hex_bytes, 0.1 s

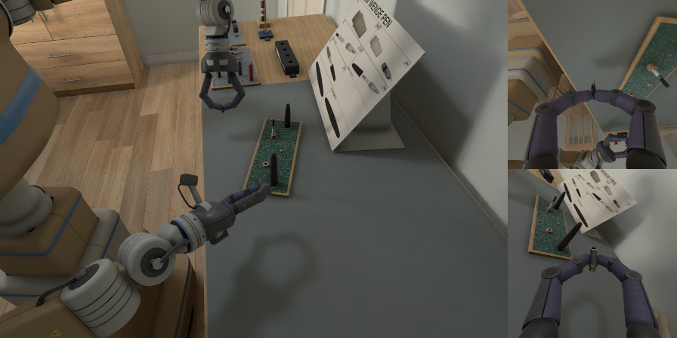R -11 446 371, 70 20 69, 62 -64 -45, 7, tips 0 -11 146, 0 13 146. L -104 472 666, -1 93 -38, 100 -2 -8, 2, tips 0 11 129, 0 -7 130. Base. Camera 560, -3 72 69, 100 5 0

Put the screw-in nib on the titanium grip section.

800800800800800800FFF80080080080080080079C8197637EC7FB889FFF800800800800800800800800800
